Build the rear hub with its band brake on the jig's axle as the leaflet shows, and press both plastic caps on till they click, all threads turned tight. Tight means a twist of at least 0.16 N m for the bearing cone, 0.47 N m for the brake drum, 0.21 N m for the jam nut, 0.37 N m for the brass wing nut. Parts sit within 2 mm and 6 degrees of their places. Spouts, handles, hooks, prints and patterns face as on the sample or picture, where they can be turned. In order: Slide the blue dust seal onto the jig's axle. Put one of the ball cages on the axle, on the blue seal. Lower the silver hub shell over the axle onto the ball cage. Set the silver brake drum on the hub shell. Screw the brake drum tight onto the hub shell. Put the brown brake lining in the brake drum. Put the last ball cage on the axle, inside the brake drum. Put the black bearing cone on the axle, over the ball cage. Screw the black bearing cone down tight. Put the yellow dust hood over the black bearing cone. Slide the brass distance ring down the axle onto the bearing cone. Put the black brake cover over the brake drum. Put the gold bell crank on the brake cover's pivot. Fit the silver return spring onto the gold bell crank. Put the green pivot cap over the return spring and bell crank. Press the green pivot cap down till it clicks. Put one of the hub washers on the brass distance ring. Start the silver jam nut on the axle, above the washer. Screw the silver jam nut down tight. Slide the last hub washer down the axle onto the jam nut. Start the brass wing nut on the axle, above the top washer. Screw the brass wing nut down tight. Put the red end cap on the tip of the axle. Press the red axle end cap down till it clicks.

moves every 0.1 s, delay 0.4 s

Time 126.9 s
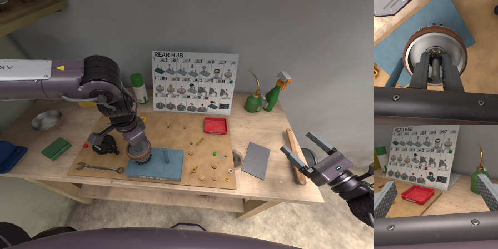C551 R589603316456500590590500544110e629539213 L457618318500600500441500581017e393527288

L499501499500552500500
L499501499500552500500e503494500
L499501498500552500500
L499501498500552500500
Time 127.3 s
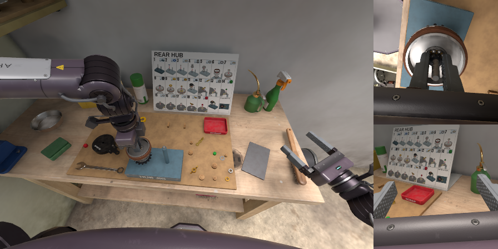C551 R589602316456500590590500544110e629539213 L457618318500600500514500599017e394524287

L499501498500551500500e504494500
L499501498500551500500
L499501498500552500500
L499501498500552500500
